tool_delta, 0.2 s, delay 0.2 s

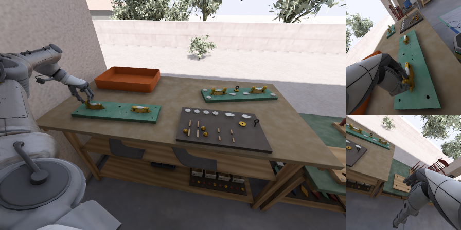R 613 228 82, 0 100 0, 49 0 87, 104, tips 9 -10 133, 25 112 135, 7 113 135, -11 113 131. L -486 417 646, 1 100 1, -98 1 -21, 12, tips 16 -36 134, 25 -66 135, 7 -63 135, -11 -46 60. Base. Head 29 39. Camera 483, 0 63 78, 100 0 0

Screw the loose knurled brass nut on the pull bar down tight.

R500500500500500500500 L501500499499500495488t499497499i500502499m500502499r500501500 B500500500 E499500
